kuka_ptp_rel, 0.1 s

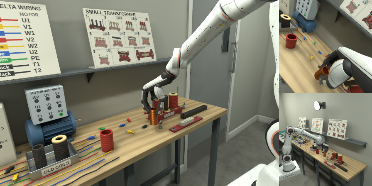R joints 6 9 115 30 32 -66, 633 19 970, 0 0 -100, 93 37 0, 30, tips 21 39 176, 34 91 178, 8 90 178, -14 58 83, -30 58 75. Torso joints 496. Camera -58 477 1300, 84 -47 -27, -49 -87 -4

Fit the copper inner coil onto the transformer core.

PTP_REL {A1 1.49, A2 -0.15, A3 -2.06, A4 -2.25, A5 2.34, A6 1.02}
GRIP(15.2)
SET_ring({ring_x -0.5, ring_y 0.9, ring_z -0.8})
